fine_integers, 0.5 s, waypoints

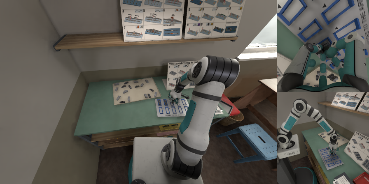R 541 -141 50, 0 1 -100, -3 100 1, 12, tips 0 -15 147, 25 -8 108, 8 11 146, -7 11 145, -25 -9 108. Base. Camera 20 187 794, 64 1 -77, 1 -100 0
54090,-14104,4999,-499,31373,152,1181,0,-1514,14692,2529,-808,10815,763,1095,14640,-715,1113,14536,-2541,-871,10831,0,0,0

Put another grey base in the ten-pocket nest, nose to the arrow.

54100,-13970,4432,-364,31603,-233,10,0,-766,14302,2541,-808,10808,482,525,14312,-463,601,14227,-2560,-846,10899,-2,-14,0
